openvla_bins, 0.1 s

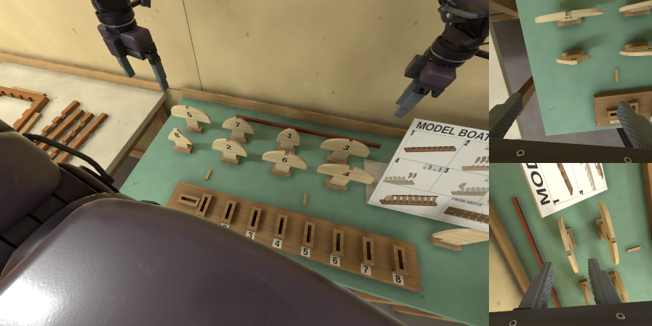R 399 -144 491, 0 53 85, -47 75 -47, 40. L -261 -225 515, 0 54 84, 88 40 -25, 110. Base. Head 28 57. Camera 646, 0 -53 -85

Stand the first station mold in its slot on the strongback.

128 128 128 128 128 128 92 128 128 128 128 128 128 255 122 146 137 128 128
